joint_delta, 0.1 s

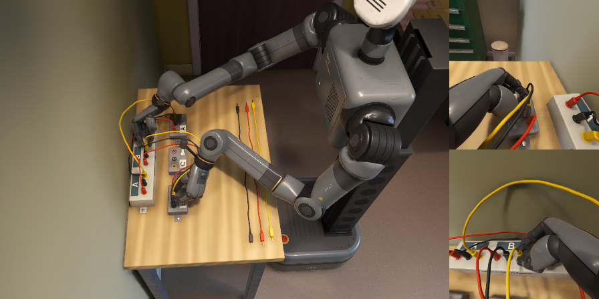R joints 37 23 -35 82 37 -54 69, 692 -27 83, -1 67 -74, 96 -20 -20, 0, tips 15 35 124, 24 56 125, 6 44 67, -13 40 59. L joints 15 8 -34 94 -29 -97 147, 590 161 59, 66 -7 -74, 12 -97 20, 0, tips 15 -37 123, 25 -59 124, 6 -44 68, -13 -40 60. Torso joints 661. Base. Camera 480 724 1187, -4 -54 -84, -100 6 1

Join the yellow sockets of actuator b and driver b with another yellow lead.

R510502499487528504470500t505528488i498472485m500500498r500501499 L495510501512508513484501t505474489i498523489m500500498r500499498 B500500500
